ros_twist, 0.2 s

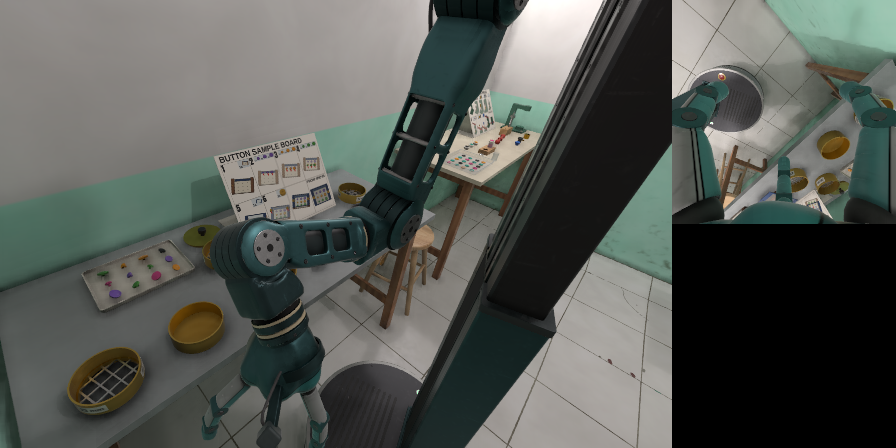R 166 374 210, 13 11 -98, 99 -10 12, 139, tips 0 -78 153, 67 39 153, -67 39 153. Camera 26 540 666, 32 -76 -57, -89 -44 8

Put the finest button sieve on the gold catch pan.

twist: {linear: {x: 0.128, y: -0.126, z: 0.041}, angular: {x: 0.17, y: -0.16, z: -0.55}}
gripper: {position: 0.122}
thumb: {thumb_x: 0.000, thumb_y: 0.016, thumb_z: 0.001}
index: {index_x: -0.021, index_y: -0.010, index_z: 0.002}
middle: {middle_x: 0.021, middle_y: -0.010, middle_z: 0.002}
